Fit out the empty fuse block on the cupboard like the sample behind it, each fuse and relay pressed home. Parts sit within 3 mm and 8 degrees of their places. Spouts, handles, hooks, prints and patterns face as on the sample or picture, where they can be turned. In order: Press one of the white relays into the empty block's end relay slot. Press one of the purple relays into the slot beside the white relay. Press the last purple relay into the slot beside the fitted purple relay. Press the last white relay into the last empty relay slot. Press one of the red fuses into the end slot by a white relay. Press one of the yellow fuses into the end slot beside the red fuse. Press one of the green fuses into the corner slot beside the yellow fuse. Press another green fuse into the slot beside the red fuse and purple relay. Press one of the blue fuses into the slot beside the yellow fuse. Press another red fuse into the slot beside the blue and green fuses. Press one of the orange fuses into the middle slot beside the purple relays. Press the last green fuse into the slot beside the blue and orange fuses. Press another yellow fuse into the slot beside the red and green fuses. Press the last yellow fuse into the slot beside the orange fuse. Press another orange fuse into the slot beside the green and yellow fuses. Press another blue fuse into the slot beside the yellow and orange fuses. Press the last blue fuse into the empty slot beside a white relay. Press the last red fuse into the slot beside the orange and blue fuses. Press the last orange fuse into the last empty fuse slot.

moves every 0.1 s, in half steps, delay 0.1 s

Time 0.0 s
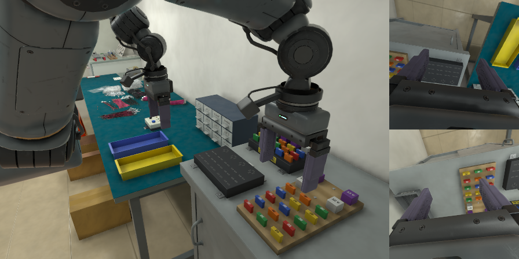C526 R543571343500600500456500590094e485488296 L473578423500600500455500589094e421472471

hold
B501499505
B504495516
B509490532
B513486547
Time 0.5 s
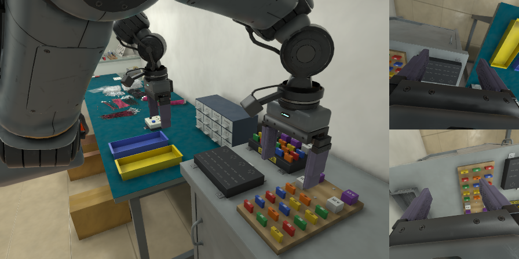C526 R545571347500600500453500588094e488488297 L474578425500600500452500588094e420472471

B516483558
B518481565
B520480568
B519480568
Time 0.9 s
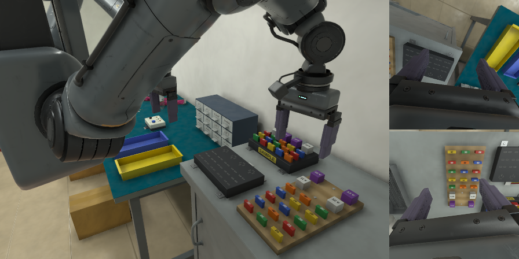C526 R561571371500600500437500578094e511488310 L476578434500600500437500578094e415472470

B518481563
B515484554
B511488542
B507492528
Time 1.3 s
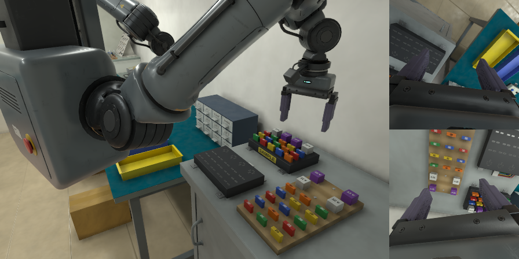C526 R573571399500600500423500564094e538488333 L477578445500600500423500564094e410472467

B503497512
hold
hold
hold
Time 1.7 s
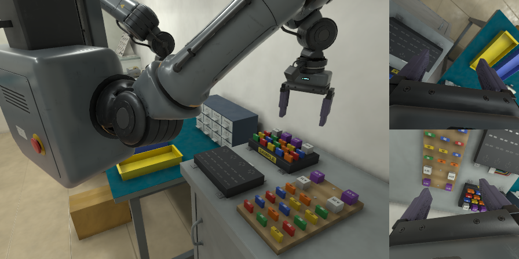C526 R573571402500600500422500563094e540488335 L476578446500600500422500562094e409472467

hold
hold
hold
R500494500 L500494500
R500484500e500484500 L500484500e500484500
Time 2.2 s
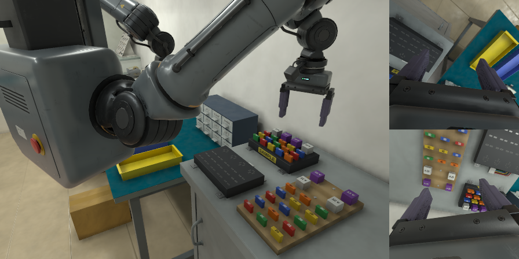C526 R573571402500600500422500563094e540488335 L477578446500600500422500562094e409472467

R500470500e502468500 L500470500e502468501
R500460500e500458500 L500460500e502458501
R500452500e498456500 L500452500e498456499
R500448500e496454501 L500450500e495456497
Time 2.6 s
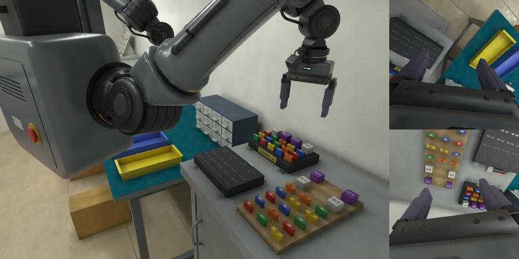C526 R573562402500600500422500563094e540479335 L477569446500600500422500562094e408464467

R500454500e498458500 L500456500e498458499
R500460500e500460500 L500460500e500460500
R500462500e500460500 L500460500e500460500
R500460500e500460500 L500460500e500460500
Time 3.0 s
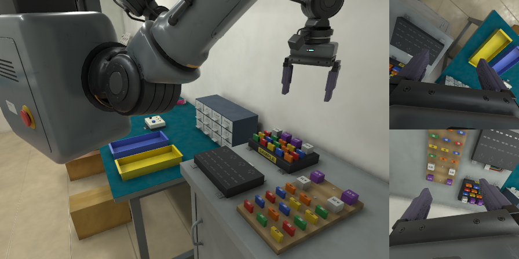C526 R573552402500600500422500563094e540470335 L477559446500600500422500562094e408455466

R500460500e500460500 L500460500e500460500
R500460500e500460500 L500460500e500460500
R500462500e500460500 L500460500e502460500
R500460500e500460500 L500460500e502460501
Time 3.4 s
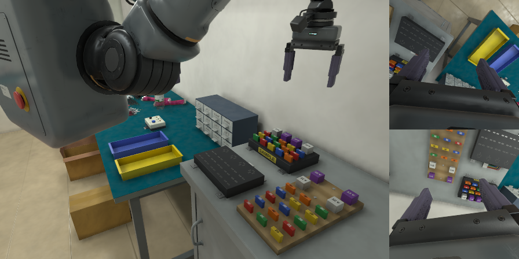C526 R573543402500600500422500563094e540461335 L476550446500600500422500562094e408446466

R500460500e500460500 L502460500e502460501
R500460500e500460500 L502462500e502460500
R500462500e500460500 L500462500e500460500
R500466500e502462500 L498466500e502462501
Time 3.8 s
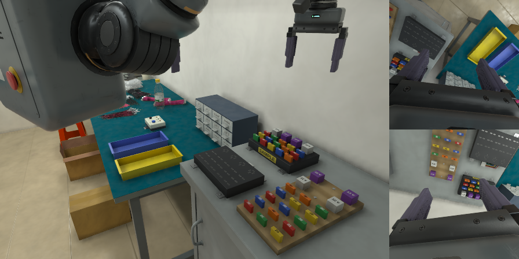C526 R573534402500600500422500563094e540452335 L477541446500600500422500562094e408437467

R500476500e506470501 L500476500e507468502
R500490500e504484499 L500490500e506482501
R500498500e500496500 Le500496500
hold
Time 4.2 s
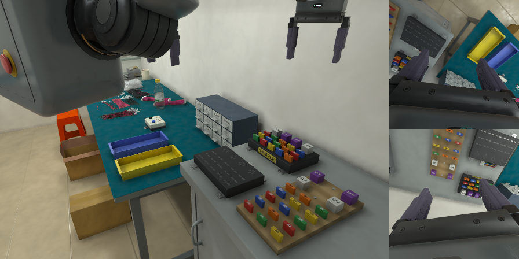C526 R573532402500600500422500563094e540448335 L477539446500600500422500562094e409432467

hold
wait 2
R501500498
R505500495
R512498489502502500500
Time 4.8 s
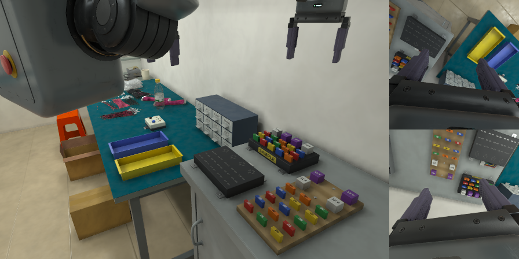C526 R573531402500600500422500563094e540448335 L477538446500600500422500562094e409432467

R518498479504504499500
R522498472506504499500
R527500467506504499500e496508466
R531504460506506499500e494510465
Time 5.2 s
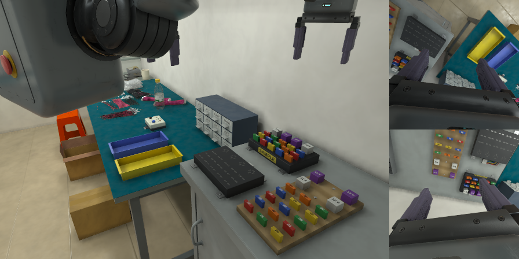C526 R577531397501600503424498565094e540450329 L477538446500600500422500562094e409432467

R534506453508506498500e496518456
R533510449508506500500e497524451
R534516445508506500500e496528450
R531526441510506500500e498536447
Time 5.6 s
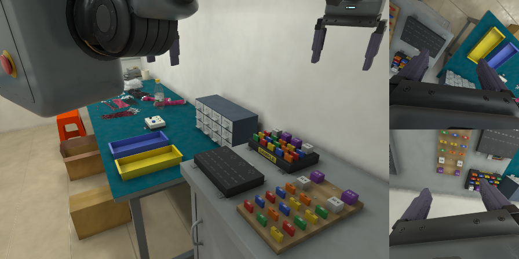C526 R585533386501600509427495568094e539455318 L477538446500600500422500562094e409432467

R529534442511506502500
R526542444511504503500
R520550448511502503500
R514560456511498503500e504560458
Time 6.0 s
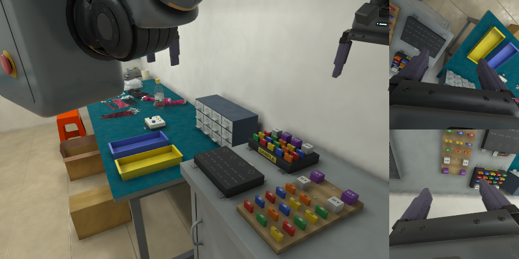C526 R591541374500598518429487569094e539466306 L477538446500600500422500562094e409432467

R510570465509496504500e507566461
R502578475510494506500e509570469
R495584489510490506500e510574475
R490586502510486506500e515576486
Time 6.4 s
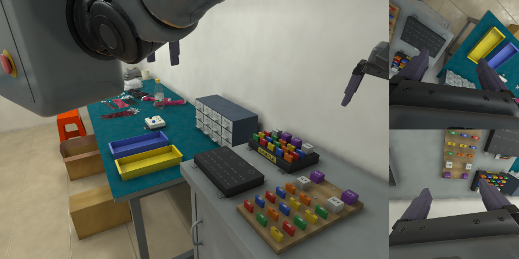C526 R593558367495596526427478565094e541482299 L477538446500600500422500562094e409432467

R485586516510484506500e520576499
R480586527508480506500e522570505
R477584541507476504500e527570516
R473580550507472502500e529566526
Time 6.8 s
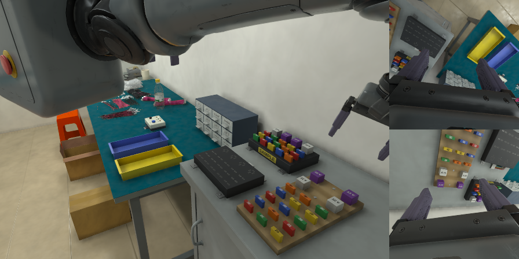C526 R589577371486594531420471553094e546498301 L477538446500600500422500562094e409432467

R472572556504470499500
R471566558501468498500
R472558562501466498500e530542548 Le500500500
R476548561501464496500e529532553
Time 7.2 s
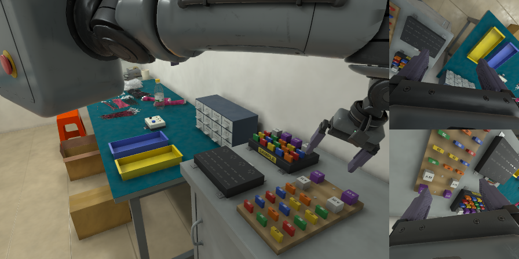C526 R582593384478593530410469531094e553509310 L477538446500600500422500562094e409432467

R480540564498462490500e531520560
R481534558496462491500e529512563
R489524550495464489500e524502558
R496518542495466487500e519496553
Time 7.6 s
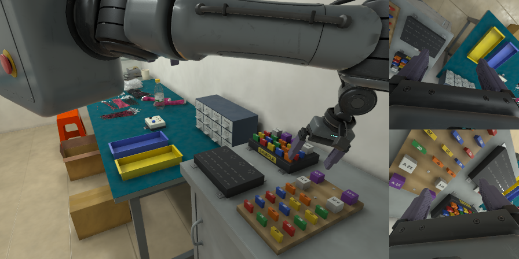C526 R578601397477595522403475504094e559512323 L477538446500600500422500562094e409432467

R501512539494466485500e516490552
R508508533492468485500e517484555
R511502528492472485500e516482552
R515496521492474485500e510478543
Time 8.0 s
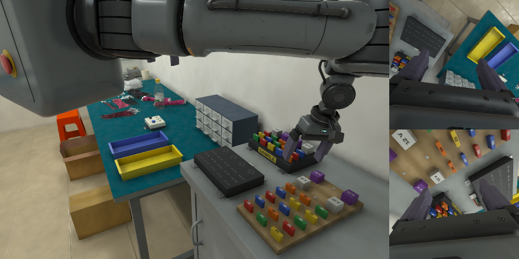C526 R579603405483598512403486481094e563509335 L477538446500600500422500562094e409432467

R518494516492476485500e507478537
R520492514492478485500e508478535
R519492510493482487500e505478530
R518490508493486489500e506480523
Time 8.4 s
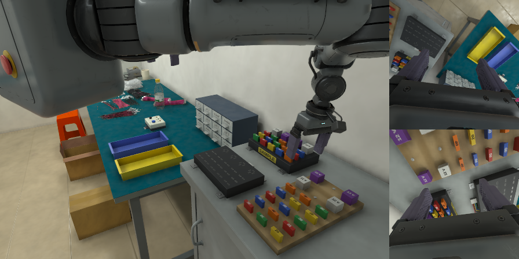C526 R583602409493600504407495464094e564504343 L477538446500600500422500562094e409432467

R516492506496488491500e502484518
R514492505496490493500e501488514
R511494502497494495500e500492510
Re499498506
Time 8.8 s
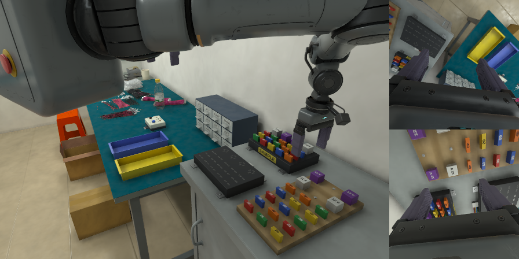C526 R586600410499600501410499456094e564501346 L477538446500600500422500562094e409432467

R502498500
hold
R500500500
hold
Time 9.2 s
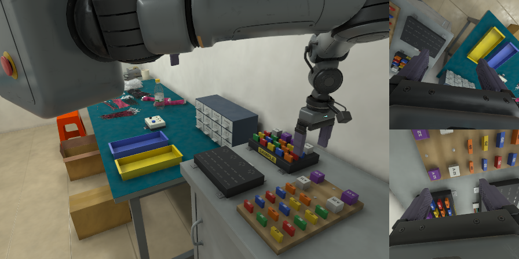C526 R587600410500600500410500456094e564501346 L477538446500600500422500562094e409433467

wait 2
R500510500500498500460 L490500509500496500500
R500524500500498500460 L476500518500492500500
R498544500500500500460 L458500533500486500500
R500556500 L445500546500480500500
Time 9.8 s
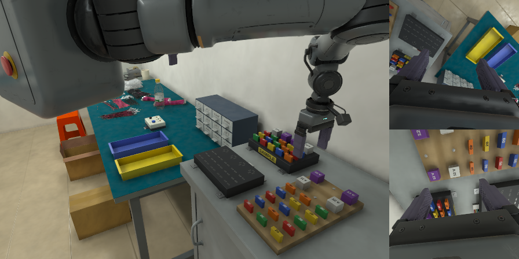C526 R587603410500600500411500455093e564504348 L473538448500600500419500559094e403433470

R498564500500500498460 L432500558500476500500e431512554
R500566500500500498469 L424500561500474500500e422528568
R500568500 L419500565500474500500e415536566
R500566500 L420500562500474502500e412544560
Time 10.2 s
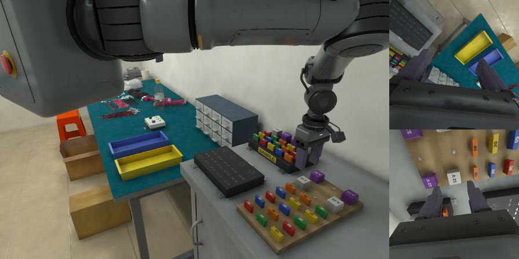C526 R587618410500600500411500455040e565510353 L457538461501600500410501543094e386438483

R500556502 L428500559500476502500e419546548
R500548500 L438502550500480502500e429546540
R500532498 L454500538500484502500e450532524
R500520500 L471500525502490501500
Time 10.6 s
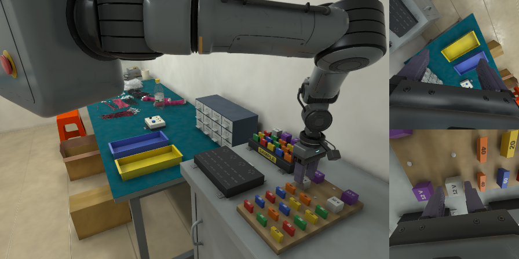C526 R587630410500600500411500455040e564515356 L442538473500600499404500527094e370447491

L487500513502494500500
L497500503500498500500
hold
hold
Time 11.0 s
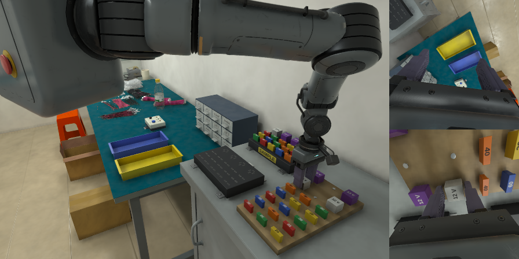C526 R587631410500600500411500455040e564515357 L439538475500600500403500523094e368448492

R500500500500500500460
hold
hold
hold
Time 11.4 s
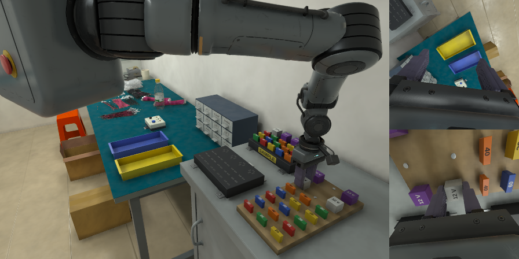C526 R587631410500600500411500455031e564515357 L440538475500600500403500523094e368448492

R498498500
R498490500
R500476500
R497456505
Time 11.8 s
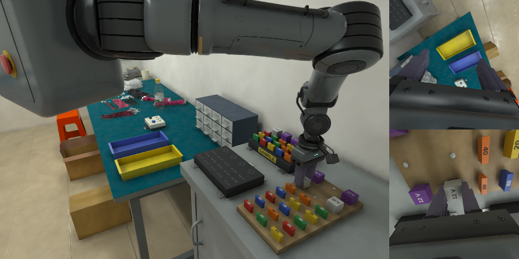C526 R586630410500600500411500455031e564515356 L440538475500600500403500523094e368448492

R488440511
R470442528
R451454545e503478520
R436472561e499484537
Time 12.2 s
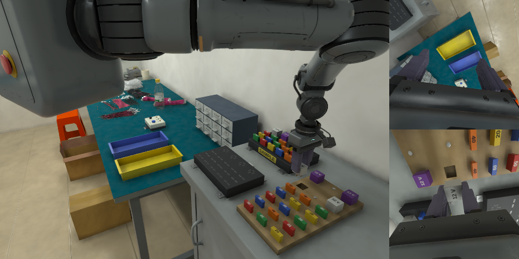C526 R580617416501600500411500455031e565509355 L440538475500600500403500523094e368448492

R430486566
R426496569
R426498567
R428496567
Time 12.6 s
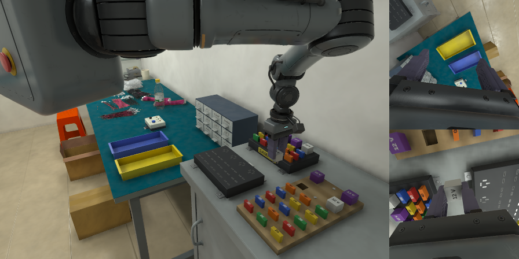C526 R564615431501600500411500455031e563509367 L440538475500600500403500523094e368447492

R428496567e487502565
R426496567e482500572
R428494569e478502571
R426496569
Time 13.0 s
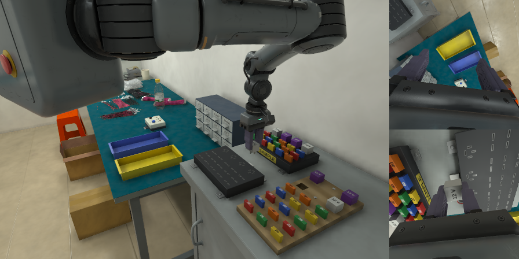C526 R550614444500600500411500455031e561510378 L440538475500600500403500523094e368448492

R427500565
R432506561
R441516555
R460530538
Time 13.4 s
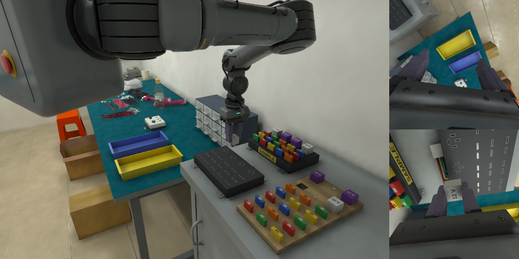C526 R533616459500600500411500455031e552514397 L440538475500600500403500523094e368448492

R478536520
R493530506
R499518502
R500510500
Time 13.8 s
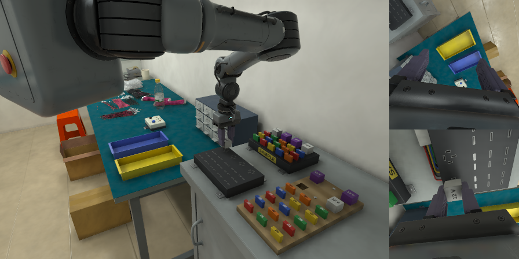C526 R530622462500600500411500455031e549518400 L440538475500600500403500523094e368448492

R500504500e500496500
Re499492504
hold
hold
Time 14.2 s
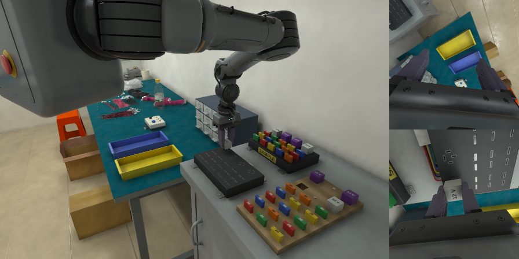C526 R530622462500600500411500455031e549517401 L440538475500600500403500523094e368448492

R500502500
R498504500
R498508500
R500512500
R500518500
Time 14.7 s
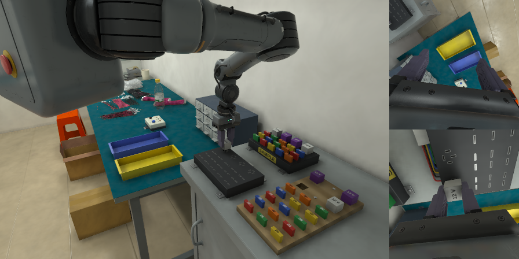C526 R530624462500600500411500455031e549518401 L440538475500600500403500523094e368448492

R500522500
R500524500
R500524500
R500520500
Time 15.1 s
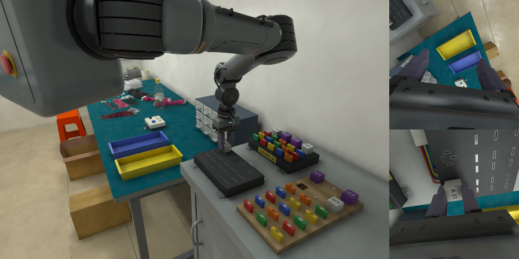C526 R530627462500600499411500455031e548520402 L440538475500600500403500523094e368448492

hold
hold
R500508500
R500500500
R500498500
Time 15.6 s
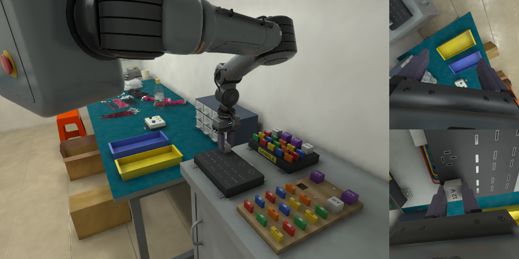C526 R530627462500600500411500455031e548520402 L440538475500600500403500523094e368448492

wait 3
R500498500500500500510
R500498500500500500509
hold
hold
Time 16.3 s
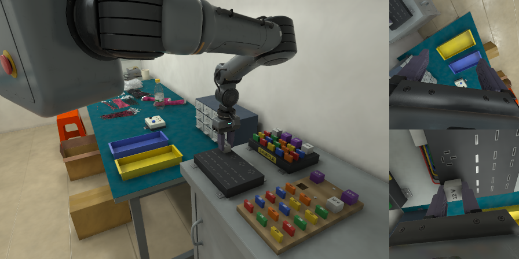C526 R530627462500600500411500455034e548520402 L440538475500600500403500523094e368448492

hold
hold
R500494500
R500482500
R509470496
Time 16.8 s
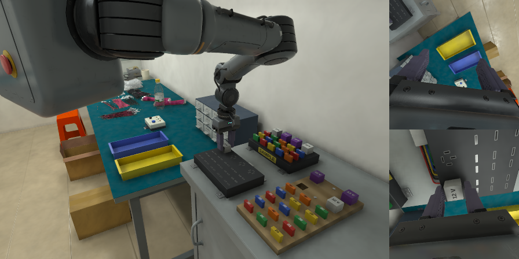C526 R529625462500600500411500455040e548519401 L440538475500600500403500523094e368448492

R521460487
R543464473
R568478457
R584492447e533480441
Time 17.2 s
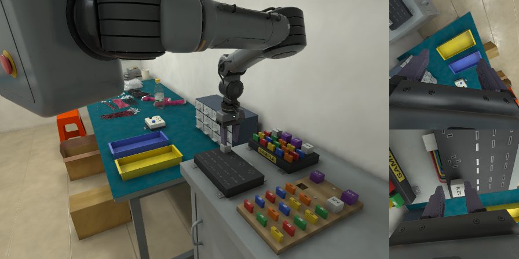C526 R537618458500600500411500455040e554514393 L440538475500600500403500523094e368448492

R589500444e529484442
R591504443e525490441
R593506441e521494443
R593504441e517492444
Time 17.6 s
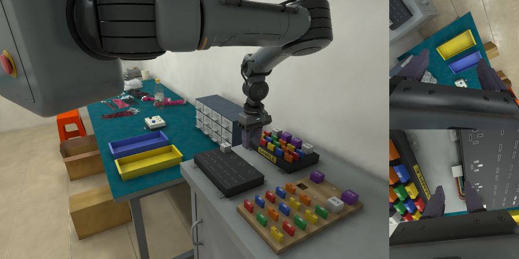C526 R557618445500600500411500455040e560511380 L440538475500600500403500523094e368448492

R591504443
R591504443
R591504443
R591504441
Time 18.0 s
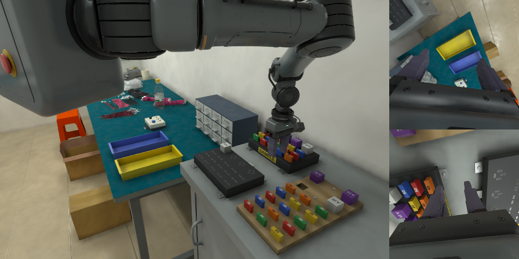C526 R577619432500600500411500455040e563511370 L440538475500600500403500523094e368448492

R591504441
R584512447e501502485
R572524456e498510500
R550536469e496522509
